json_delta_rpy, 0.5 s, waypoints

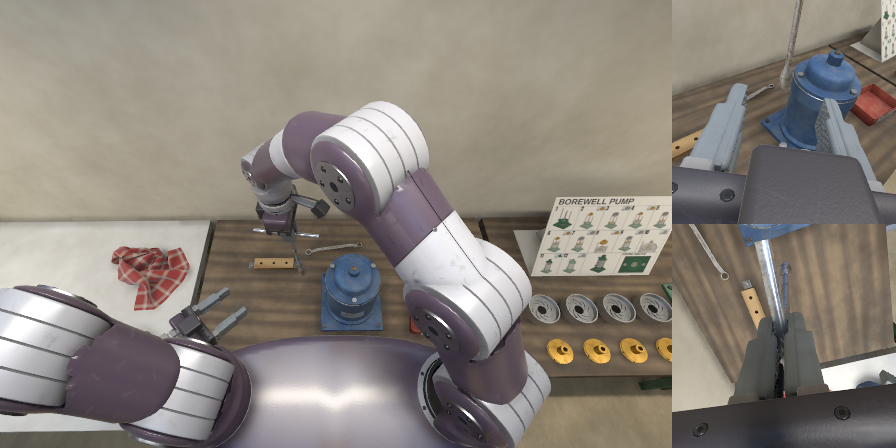R 390 99 444, 2 -6 -100, -99 13 -3, 9. L 266 234 345, 70 -69 -17, -70 -71 -1, 56. Base. Camera 12 2 1062, 55 -1 -84, -1 -100 0

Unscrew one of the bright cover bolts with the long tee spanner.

{"right": {"position": {"x": 21.0, "y": -28.8, "z": 2.8}, "rotation": {"roll": -4.3, "pitch": 0.8, "yaw": 23.7}, "grip": 0.00}, "left": {"position": {"x": 0.2, "y": -0.3, "z": 0.1}}}
